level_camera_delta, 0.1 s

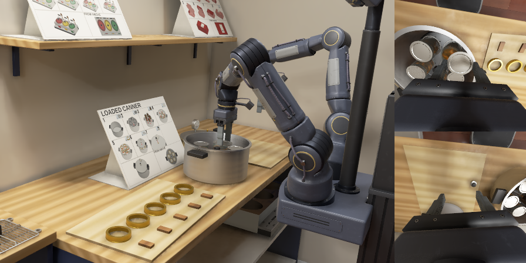R 312 381 1938, 0 100 0, -33 0 -94, 76. L 130 444 1593, 0 100 0, -45 0 -89, 62. Base. Camera 613, 2 25 97, 100 -7 0

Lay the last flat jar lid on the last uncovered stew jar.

R500500500 L509502521501501500490 B500500500
